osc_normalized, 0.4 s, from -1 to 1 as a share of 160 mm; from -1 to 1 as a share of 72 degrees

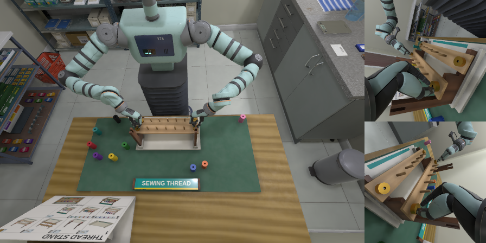R 441 -106 151, 42 -5 -91, 15 99 2, 2, tips 13 29 105, 13 50 106, 5 37 62. L 443 204 151, 40 -9 -91, 16 99 -3, 2, tips 13 -29 104, 13 -49 105, 5 -37 62. Base. Camera 830 178 913, -48 -5 -88, -1 100 -5

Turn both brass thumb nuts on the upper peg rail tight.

[0.013, -0.010, 0.002, 0.005, 0.001, 0.624, 0.96, 0.000, 0.000, 0.000, 0.000, 0.000, 0.000, 0.000, 0.000, 0.000, 0.006, -0.018, -0.005, 0.000, 0.000, 0.626, 0.96, 0.000, 0.000, 0.000, 0.000, 0.000, 0.000, 0.000, 0.000, 0.000, 0.000, 0.000, 0.000]
